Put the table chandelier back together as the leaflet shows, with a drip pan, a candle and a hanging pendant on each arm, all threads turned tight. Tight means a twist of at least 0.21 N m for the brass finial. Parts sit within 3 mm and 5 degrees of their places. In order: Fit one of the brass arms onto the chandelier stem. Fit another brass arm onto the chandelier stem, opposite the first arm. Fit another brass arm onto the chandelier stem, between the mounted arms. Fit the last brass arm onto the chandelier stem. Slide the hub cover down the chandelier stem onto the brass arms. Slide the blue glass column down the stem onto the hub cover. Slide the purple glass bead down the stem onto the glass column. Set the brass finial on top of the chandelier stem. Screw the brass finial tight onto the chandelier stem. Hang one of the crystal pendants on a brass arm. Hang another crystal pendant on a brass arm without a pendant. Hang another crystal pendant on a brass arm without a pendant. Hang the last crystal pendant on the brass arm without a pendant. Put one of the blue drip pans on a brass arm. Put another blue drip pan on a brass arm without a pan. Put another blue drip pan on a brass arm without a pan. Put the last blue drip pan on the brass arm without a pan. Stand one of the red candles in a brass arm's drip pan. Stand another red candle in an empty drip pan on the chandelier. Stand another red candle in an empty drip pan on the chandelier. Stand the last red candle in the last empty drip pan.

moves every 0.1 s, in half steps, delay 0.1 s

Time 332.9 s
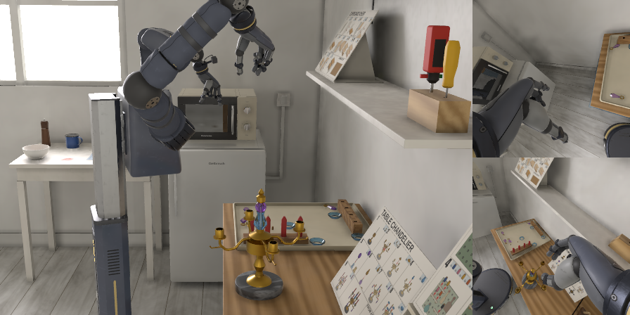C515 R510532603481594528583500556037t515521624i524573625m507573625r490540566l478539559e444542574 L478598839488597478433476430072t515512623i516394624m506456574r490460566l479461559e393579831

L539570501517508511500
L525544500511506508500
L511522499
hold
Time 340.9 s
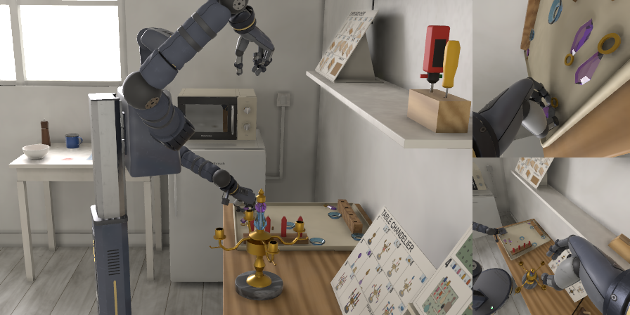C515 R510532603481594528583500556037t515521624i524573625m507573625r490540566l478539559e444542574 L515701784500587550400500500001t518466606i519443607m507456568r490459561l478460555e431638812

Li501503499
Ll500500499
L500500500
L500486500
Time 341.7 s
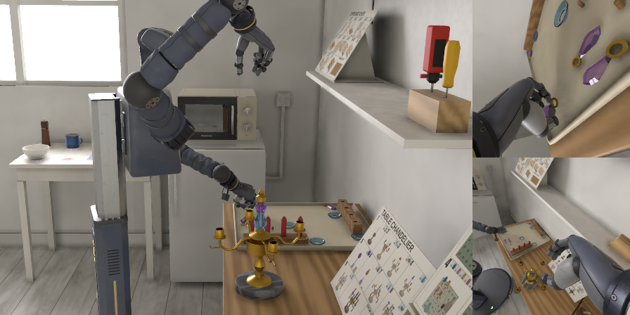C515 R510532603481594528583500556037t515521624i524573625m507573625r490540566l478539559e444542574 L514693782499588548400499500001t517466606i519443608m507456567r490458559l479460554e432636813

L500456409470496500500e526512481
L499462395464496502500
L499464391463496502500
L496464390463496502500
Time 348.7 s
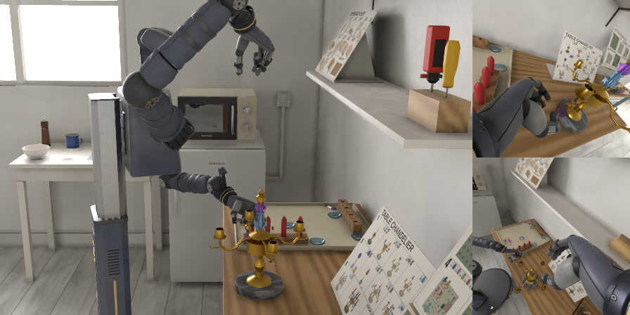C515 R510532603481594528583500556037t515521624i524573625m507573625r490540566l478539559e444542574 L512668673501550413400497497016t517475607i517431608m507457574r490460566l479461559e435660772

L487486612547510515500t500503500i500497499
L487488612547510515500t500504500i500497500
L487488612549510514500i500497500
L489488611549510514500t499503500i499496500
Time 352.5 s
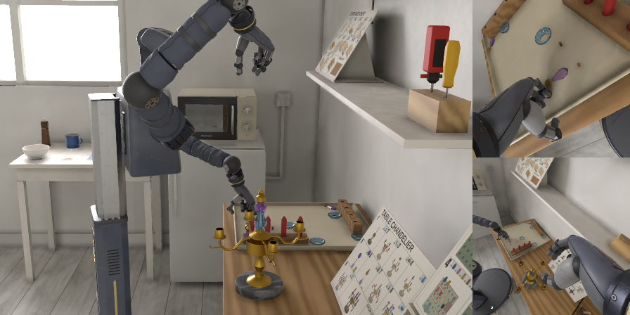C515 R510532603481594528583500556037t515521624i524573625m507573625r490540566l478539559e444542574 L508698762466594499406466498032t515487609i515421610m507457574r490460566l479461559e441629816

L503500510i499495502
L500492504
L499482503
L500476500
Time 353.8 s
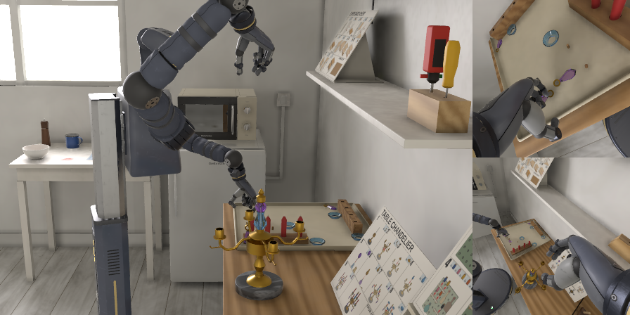C515 R510532603481594528583500556037t515521624i524573625m507573625r490540566l478539559e444542574 L509692765467595501406467497032t515485609i515420610m507457574r490460566l479461559e441627817

L517494511538502477500t500498500i500501500m500500498r500499498l500500499e518506488
L520494512544502476500t501495499i501503499m500500501r500500501l501500500
L523494512545504475500t501493498i501508498r500500501l500500501
L519498510538504479500t500500499i500500498m500500501r500500501l500500501
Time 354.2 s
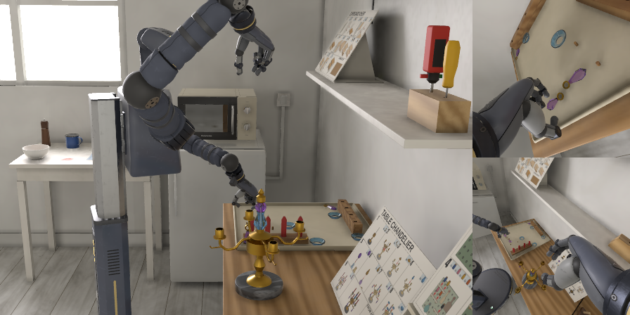C515 R510532603481594528583500556037t515521624i524573625m507573625r490540566l478539559e444542574 L513691768483595527402484492027t516482608i516423609m506457573r490460565l479461559e445629814

L516504507530502484500t500499499i500502499m500500498r500499498l500500498
L509518504519500489500t500499500i500504500m500499500r500499500l501500500
L504530503510500494500t501497500i501505500m500500501r500500501
L501522502t501496500i501504500l500500501
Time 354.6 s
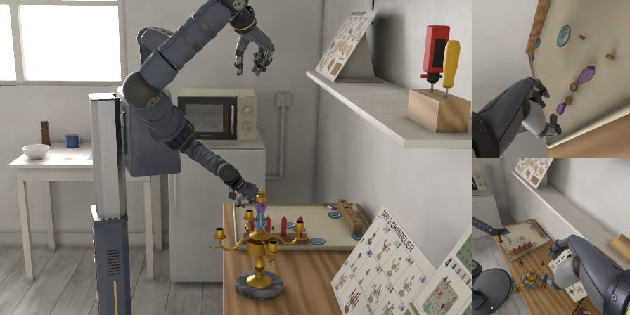C515 R510532603481594528583500556037t515521624i524573625m507573625r490540566l478539559e444542574 L518693771495587549400500491020t516478606i517429607m506456573r490459565l479461559e448634809

Lt500498500i500501500m500501500r500501500
L500502500t500499500i500501500m501500500
Lt500501500i500502500m500500499r500500499
Lt500499499i500504499m500500497r500500497l500500498
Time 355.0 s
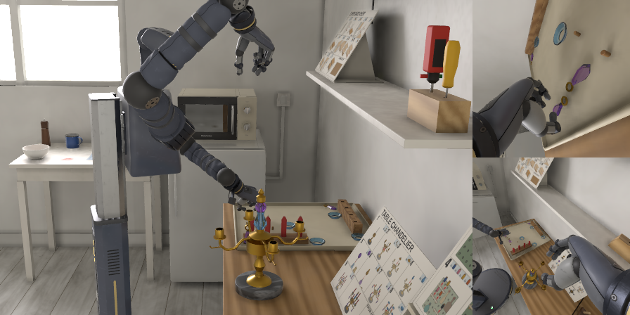C515 R510532603481594528583500556037t515521624i524573625m507573625r490540566l478539559e444542574 L518695771496586550400500492016t517475606i517431607m506457574r490460566l479461560e448634809

Lt500499500i500501500m499500500r500499500l501500500
Li500499500m500500501r500500501
Ll500500501
L498502501
L498514501
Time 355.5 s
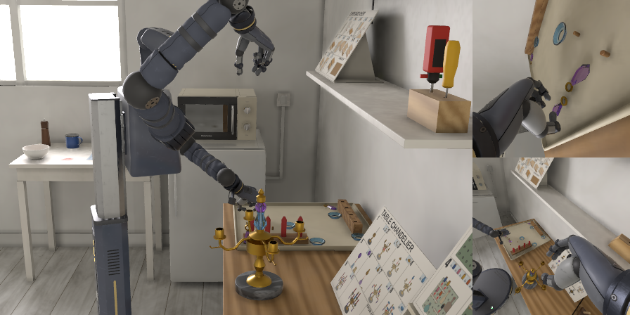C515 R510532603481594528583500556037t515521624i524573625m507573625r490540566l478539559e444542574 L518695771496587550400500492015t517475606i517432607m506457574r490460566l479461559e448634809

L498528501500502500500
L500528500
L500522500e503502498
hold
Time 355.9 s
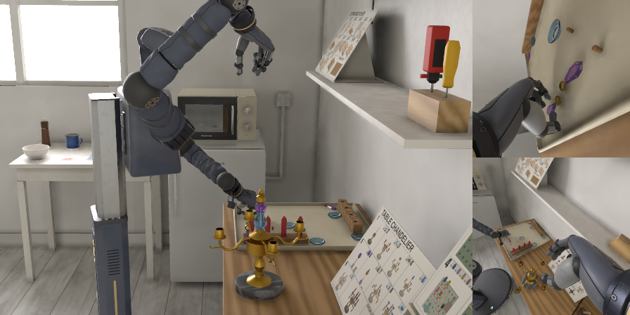C515 R510532603481594528583500556037t515521624i524573625m507573625r490540566l478539559e444542574 L518700771496586550400500492015t517475606i517432607m506457574r490460566l478461559e447635808

L500502500
L500500500
hold
Lt501496500i500504500
Lt501495500
Li501504500
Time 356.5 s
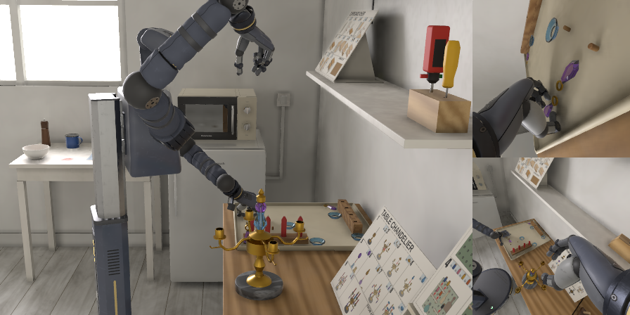C515 R510532603481594528583500556037t515521624i524573625m507573625r490540566l478539559e444542574 L517701771496587550400500493014t517474606i517433607m506457574r490460566l478461559e448635808

Li500504500
Li500504500
Lt500498500i500504500
Lt500497500i501505500
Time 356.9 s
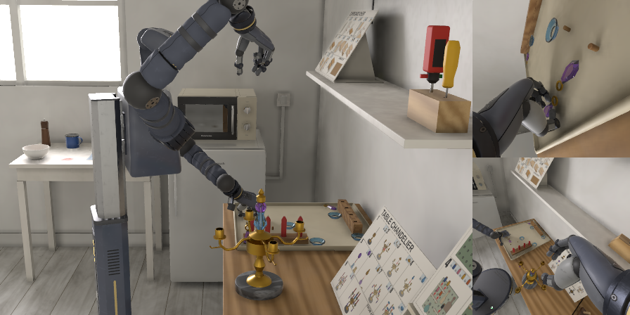C515 R510532603481594528583500556037t515521624i524573625m507573625r490540566l478539559e444542574 L517701771496587550400500493007t518469606i518438607m506457574r490460566l478461559e448635808

Lt500497500i501505500
Lt500497500i501505500
Lt500501500i499500500
Lt500499499i500502499m500500499r500500499l501500499
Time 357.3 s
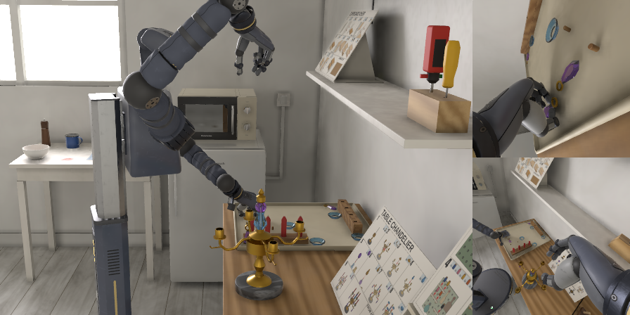C515 R510532603481594528583500556037t515521624i524573625m507573625r490540566l478539559e444542574 L518701771497587550400500493002t518467607i519442608m506457574r490460566l478461559e448635808

Lt500498498m500500497r500500497l501500497
Lt500497498i500503498
Lt500498499i500503499m500500497r500500497
L499502503m500500497r500499498l500499498
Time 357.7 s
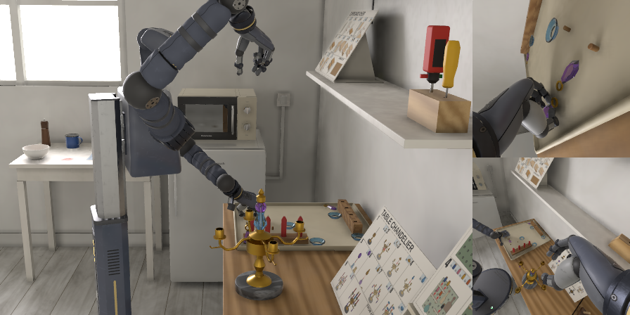C515 R510532603481594528583500556037t515521624i524573625m507573625r490540566l478539559e444542574 L518701771496587550400500493002t518466606i518442608m506457572r490460564l479461557e448635808

Lr500499498
L500500500
hold
L500502500
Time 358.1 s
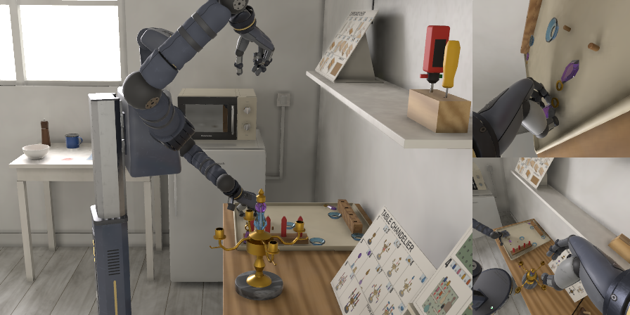C515 R510532603481594528583500556037t515521624i524573625m507573625r490540566l478539559e444542574 L518701771496587550400500493001t518466606i519443607m506457569r490459561l479460555e448635808

hold
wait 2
L500480504498502501500
L500458509496504500500t500498499m500499499r500499499l500500499
L505432522488506500500
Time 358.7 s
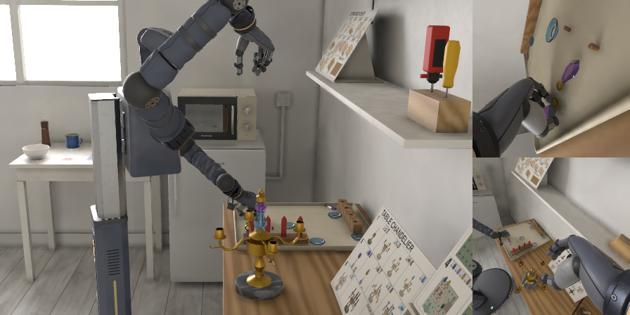C515 R510532603481594528583500556037t515521624i524573625m507573625r490540566l478539559e444542574 L517700772496587550400500493001t518466606i519443608m506457569r490459561l479460555e447634808

L508414535479512500500
L511398544475516500500t500499499e463420569
L510390547473518501500e459410566
L510386547473518501500e453412556
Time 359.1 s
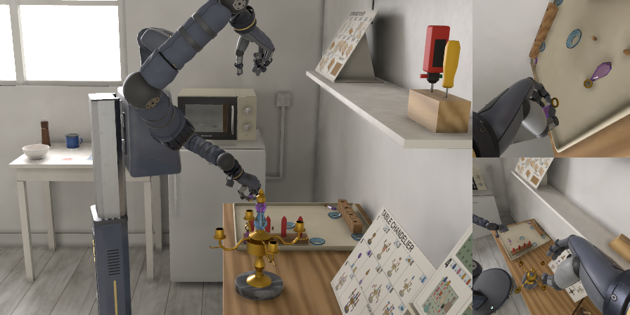C515 R510532603481594528583500556037t515521624i524573625m507573625r490540566l478539559e444542574 L520679779501593536400500504001t518466606i518443608m506456568r490458560l478460554e439617824

L512386546473516501500e454418544
L513386548472516504500
L513388548473518506500t500498499
L513398543475516505500t500497499i501504499m500500499
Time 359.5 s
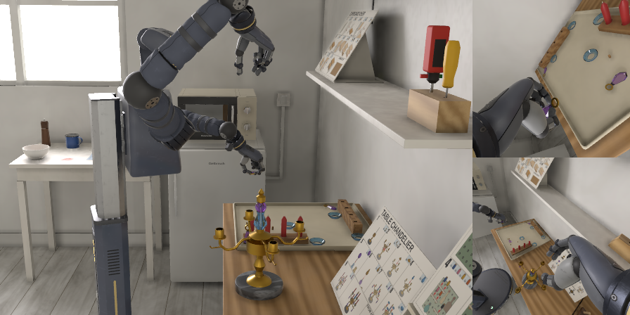C515 R510532603481594528583500556037t515521624i524573625m507573625r490540566l478539559e444542574 L522657787502598518401500515001t518466606i518443608m506456568r490458560l478460554e432604830

L511414537479512503500r500500499
L507436528484510504500
L505456518489508504500i500503499
L503476510i500502499
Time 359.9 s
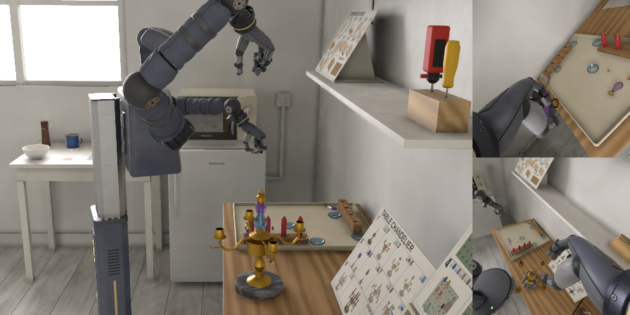C515 R510532603481594528583500556037t515521624i524573625m507573625r490540566l478539559e444542574 L524637795500600502403500526001t518466607i519444608m507456567r490458560l478460554e427595833

Lm500500501
Lr500500501
hold
hold
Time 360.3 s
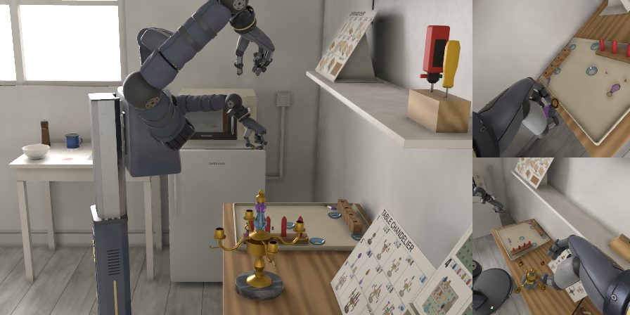C515 R510532603481594528583500556037t515521624i524573625m507573625r490540566l478539559e444542574 L524635796500600500404500527001t518466607i519444608m507456568r490458560l478460554e427594833

hold
hold
L502502499
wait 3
B500500498
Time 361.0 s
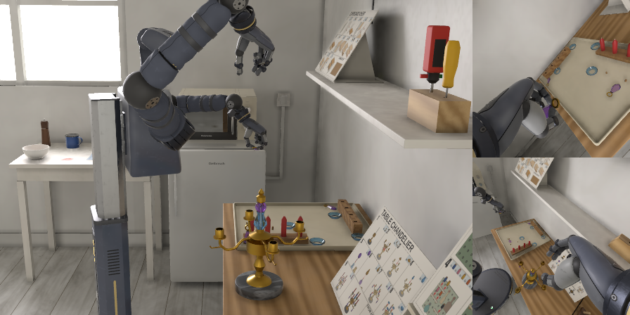C515 R510532603481594528583500556037t515521624i524573625m507573625r490540566l478539559e444542574 L524636796500600500404500527001t518466607i519444608m507456568r490458560l478460554e428595833

B500500492
B500500482
B500500473
R498500497 B500500464
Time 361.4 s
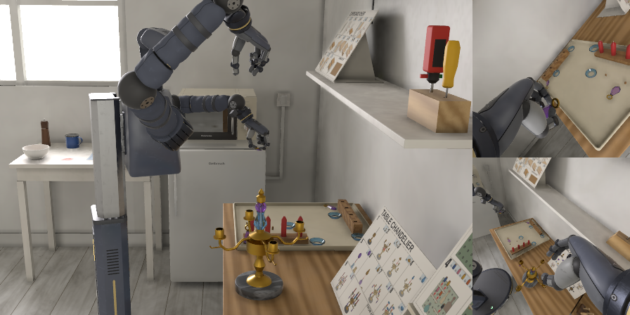C515 R506532600482594529585500553037t515521624i524573625m507573625r490540566l478539559e441542574 L528636792500600500405500530001t518466607i519444608m507456568r490458560l478460554e431595833

L501500497 B500500456
B500500449
B500500443
B500500436
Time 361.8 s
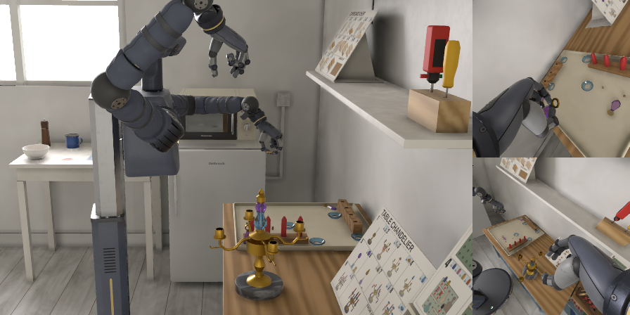C515 R492532588486594531591500541037t515521624i524573625m507573625r490540566l478539559e426542572 L541636776500600500410500543001t518466607i519444608m507456568r490458560l478460554e449595830

R497500499 L499498498 B500500431
B500500427
B500500424
B500500421
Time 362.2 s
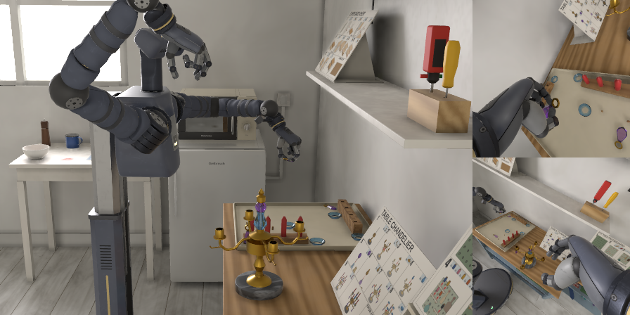C515 R468532575493594533598500520037t515521624i524573625m507573625r490540566l478539559e400542573 L556636747500600500421500562001t518466607i519444608m507456568r490458560l478460554e477595821

L500500500 B500500420
B500500420
B500500420
B500500422
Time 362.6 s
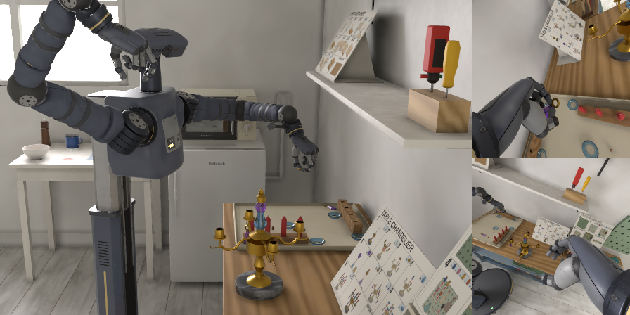C515 R434532566503594534600500492037t515521624i524573625m507573625r490540566l478539559e365542585 L565636708500600501441500581001t518466607i519444608m507456568r490458560l478460554e513595797

B500500425
B500500430
B500500434
B500500440
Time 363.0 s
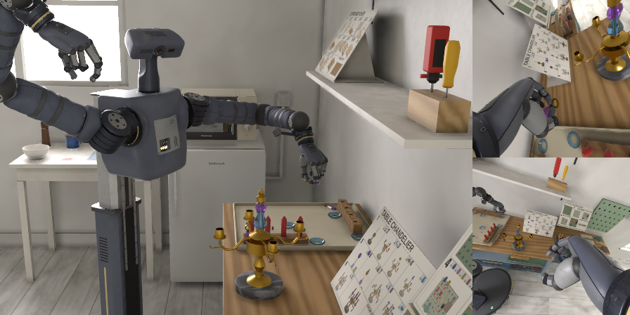C515 R409532566509594533596500473037t515521624i524573625m507573625r490540566l478539559e347542596 L565636679500600501458499591001t518466607i519444608m507456568r490458560l478460554e530595780

B500500447
B500500454
L501500502 B500500462
R503500501 B500500470
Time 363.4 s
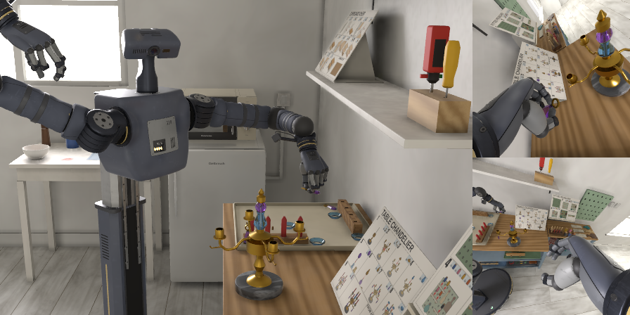C515 R389532569514594531591500458037t515521624i524573625m507573625r490540566l478539559e332542609 L561636657500600501473499596001t518466607i519444608m507456568r490458560l478460554e543595760

B500500479
L501500502 B500500488
R502500499 L502500503
hold
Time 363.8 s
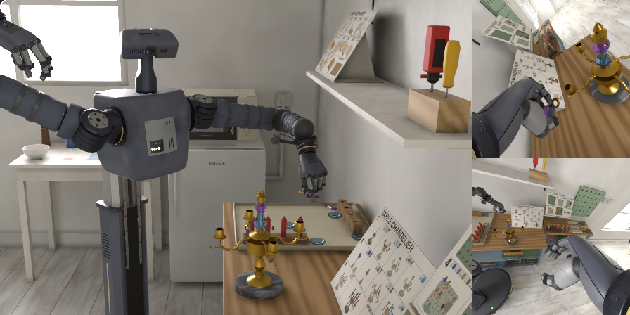C515 R382532571516594530588500453037t515521624i524573625m507573625r490540566l478539559e326542615 L559636649500600501478499598001t518466607i519444608m507456568r490458560l478460554e547595752

hold
hold
hold
L502510495499500510500
L505522488497502520500
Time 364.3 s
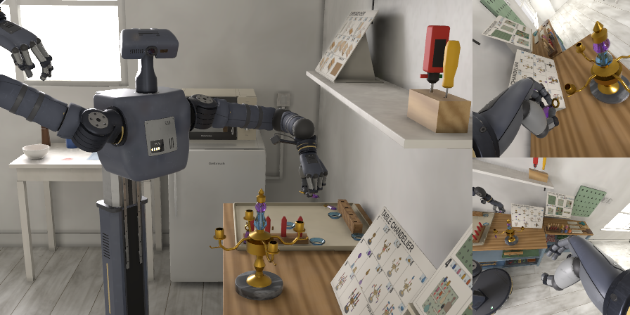C515 R382532571516594530589500454037t515521624i524573625m507573625r490540566l478539559e326542615 L559636649499600500478500598001t518466607i519444608m507456568r490458560l478460554e547595752

L507534480495502532500
L511546474493502545500
L512554468492504552500
L513560465493504554500
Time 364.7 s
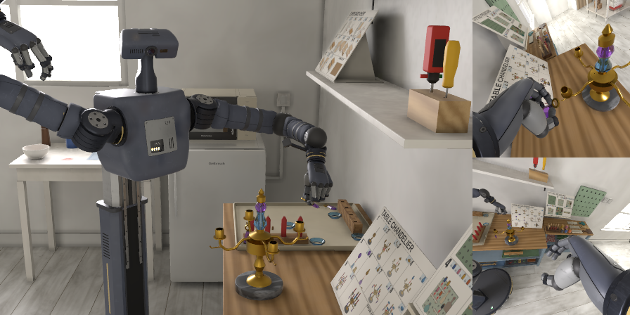C515 R382532571516594530589500454037t515521624i524573625m507573625r490540566l478539559e326542615 L560643645476597497480498598001t518466607i519444608m507456568r490458560l478460554e548599747

L511564466493504554500
L511564466493504554500
L510568472495502549500
L508568477495502537500
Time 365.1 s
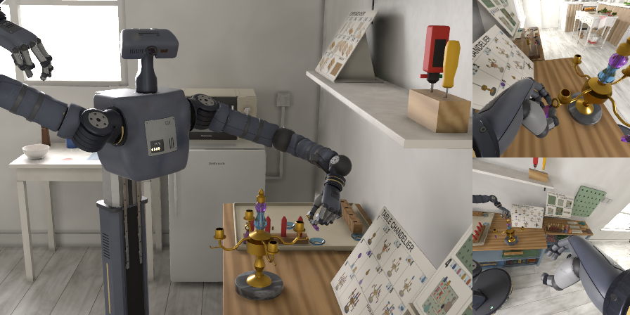C515 R382532571516594530589500453037t515521624i524573625m507573625r490540566l478539559e326542615 L561657637435575494486495599001t518466607i519444608m507456568r490458560l478460554e547614726

L505558488497500520500i501503498
L501542497499500507500t501497499m500500499r500500499
L501522502t501496499i501504498
Lt501497499i500503498
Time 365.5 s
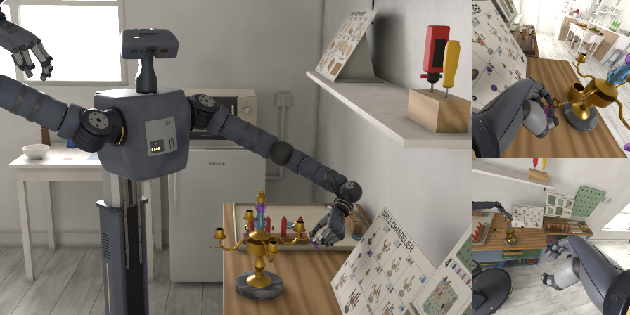C515 R382532571516594530589500454037t515521624i524573625m507573625r490540566l478539559e326542615 L561668634425565493487495599001t518466607i519444608m507456568r490458560l478460554e544619718

hold
L500500500m500500501r500500501
hold
hold
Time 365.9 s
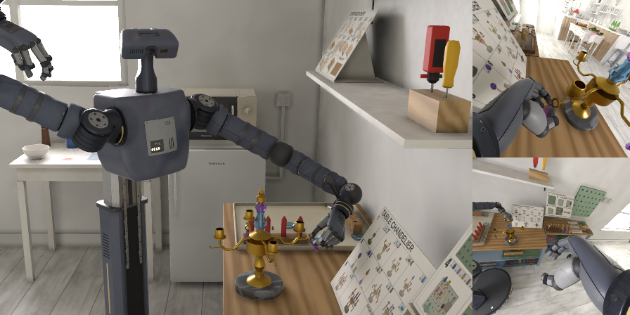C515 R382532571516594530589500454037t515521624i524573625m507573625r490540566l478539559e326542615 L561669634425566494487495599001t518466607i519444607m507456567r490459560l478460554e544619717

hold
hold
hold
L500498500
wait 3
L496500497
L491502496
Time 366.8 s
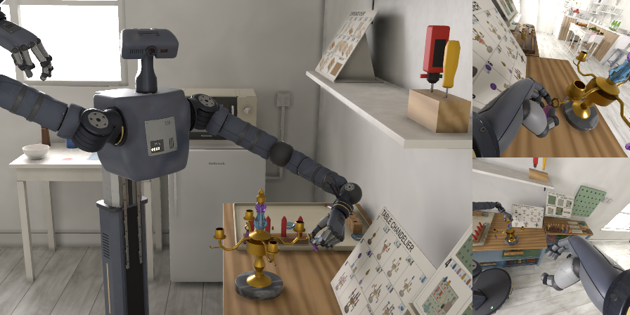C515 R382532571516594530589500454037t515521624i524573625m507573625r490540566l478539559e326542615 L561668634425566494487495599001t518466607i519444607m507456568r490459560l478460554e544619717

L487506498
L487508498501500502500
L489508497500502504500
L491508496498504508500
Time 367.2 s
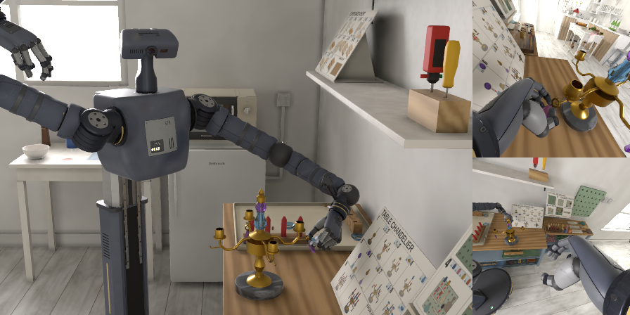C515 R382532571516594530589500454037t515521624i524573625m507573625r490540566l478539559e326542615 L558670633424564494488495599001t518466607i519444607m507456568r490459560l478460554e543620717

L492506498497506511500
L494504497495508512500
L494502497495508512500
L492502498498508513500
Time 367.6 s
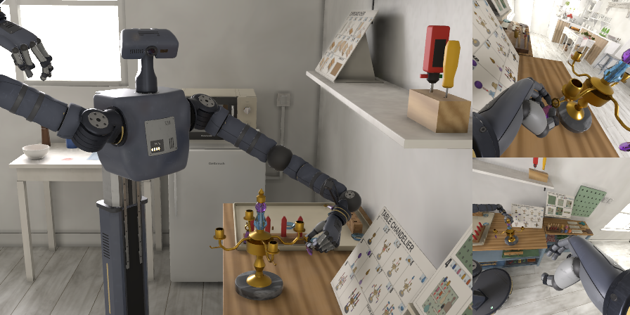C515 R382532571516594530589500454037t515521624i524573625m507573625r490540566l478539559e326542615 L557671633419558496493497600001t518466607i519444607m507456568r490459560l478460554e542622713

L495504498498508513500
L494504497497508511500
L494504497497508511500
L493504499497506511500
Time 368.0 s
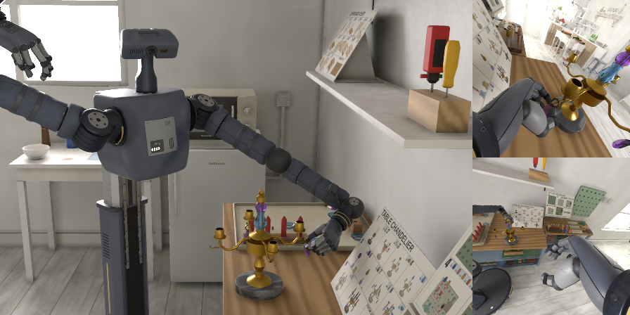C515 R382532571516594530589500454037t515521624i524573625m507573625r490540566l478539559e326542615 L555671633414550500499499600001t518466607i519444607m507456568r490459560l478460554e540621703

L495500498
hold
hold
hold
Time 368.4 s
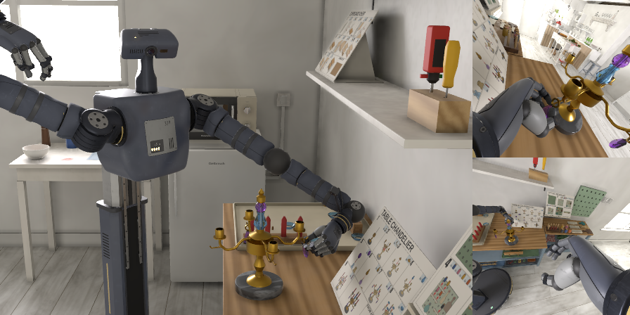C515 R382532571516594530589500454037t515521624i524573625m507573625r490540566l478539559e326542615 L554671632412547501501500600001t518466607i519444607m507456568r490459560l478460554e538620694

L499502503
hold
hold
Lt499498499i500502500
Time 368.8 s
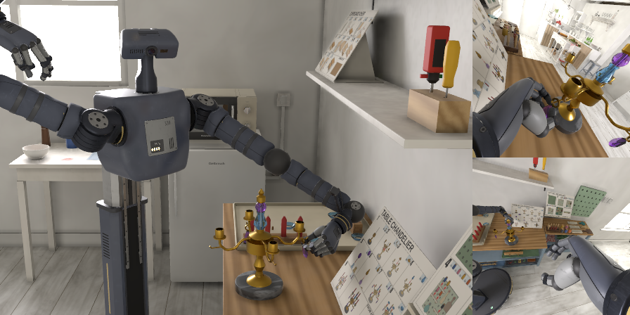C515 R382532571516594530589500454037t515521624i524573625m507573625r490540566l478539559e326542615 L554672633412547501501500600001t518466607i519444607m507456568r490459560l478460554e538620695

Lt500499500i500501500
Lt500501500i500499500
Lt501503500i500498499
Lt500504499i499496499
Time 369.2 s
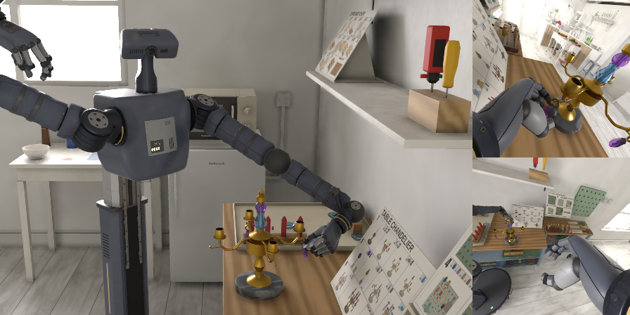C515 R382532571516594530589500454037t515521624i524573625m507573625r490540566l478539559e326542615 L554672633412547501501500600002t518467607i519444608m507456568r490459560l478460554e538620695

Lt500505501i499495500
Lt499505501i499492501m500500502r500500502l500500502
Lt499503500m500501504r500502503
Li499495500m500501505r500502503
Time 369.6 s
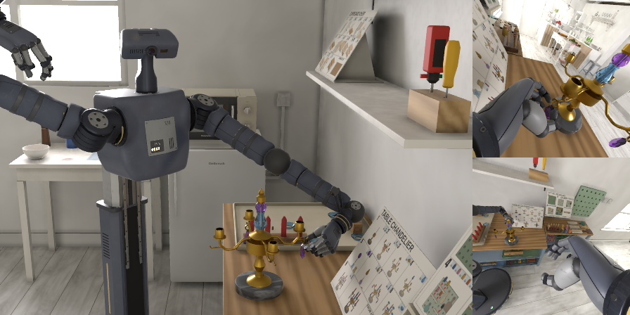C515 R382532571516594530589500454037t515521624i524573625m507573625r490540566l478539559e326542615 L554671633412547501501500600011t518472608i518437608m507456569r490459561l478460555e538620695

Lm500500504r500501503l500500502
hold
Ll500500502
Lm500500501r500500501
Ll501501502
hold
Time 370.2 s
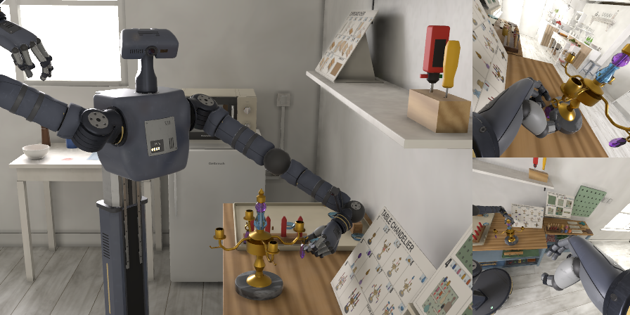C515 R382532571516594530589500454037t515521624i524573625m507573625r490540566l478539559e326542615 L554672633412547501501500600013t517473607i517433608m507456574r490460565l478460558e538620695

L502498499
L507488501498496497500
L513474502497490495500
L519460505494484494500
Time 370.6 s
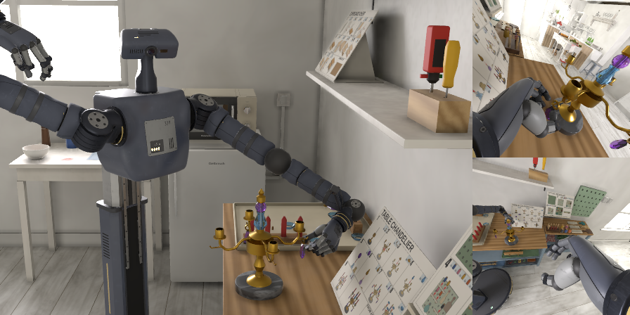C515 R382532571516594530589500454037t515521624i524573625m507573625r490540566l478539559e326542615 L555670632413549499499500600013t517473607i517433608m507456574r491460566l479461560e539620698

L525448504492478490500e523494595
L526448513495476487500
L524458528497476486500
L522476552500476484500t500501500i500499500
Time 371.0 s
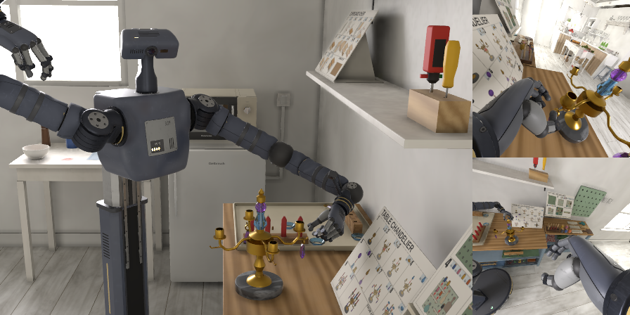C515 R382532571516594530589500454037t515521624i524573625m507573625r490540566l478539559e326542615 L561660634419556483483505598013t517473607i517433608m507456574r491460566l479461560e544620718

L520496581506478483500
L518510602511478483500t500502500i500498500
L517516614513476482500
L520516619514474481500t500502500i500498500e476446618
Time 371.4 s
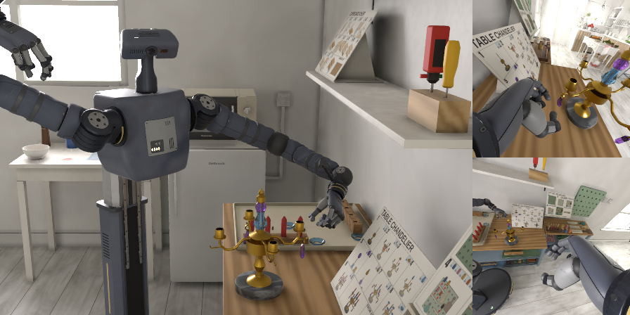C515 R382532571516594530589500454037t515521624i524573625m507573625r490540566l478539559e326542615 L566660652431567474467503594015t517474607i517432608m507456574r491460566l479461560e543616744

L520514619517474481500e474432606
L518516616520476482500t499502500i499498500
L518516616520476482500
L521516616521476484500t499502500i499498500
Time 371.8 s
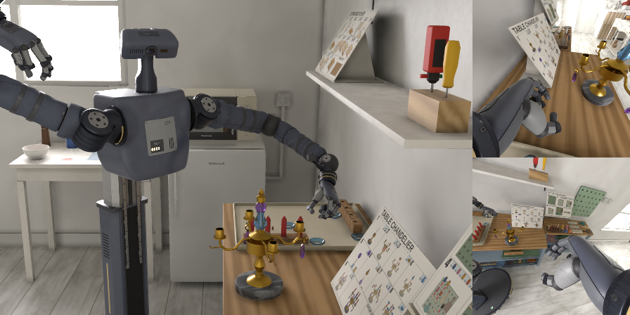C515 R382532571516594530589500454037t515521624i524573625m507573625r490540566l478539559e326542615 L571664678447580472449497586018t517476607i517430608m507456574r491460566l479461560e537602768

L520516619522474486500i500499500
L520518619523474487500t500502500i500498500
L521518616523476487500t500502500
L520516615524476489500t500503500i500498500
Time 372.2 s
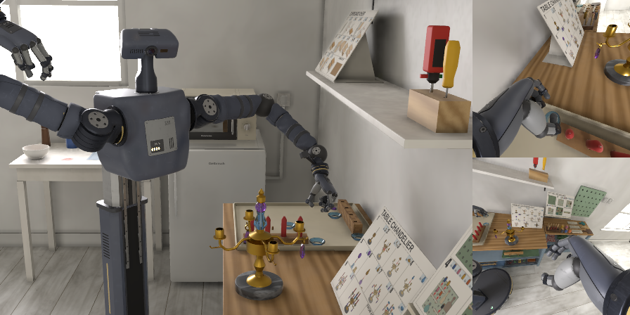C515 R382532571516594530589500454037t515521624i524573625m507573625r490540566l478539559e326542615 L577669708464591478430490571022t517479607i517427608m507456574r491460566l479461560e528581782

L521516616525474491500
L523518615525474491500t500502500i500498500
L523518615526476493500
L521518616527476494500t500502500i500498500
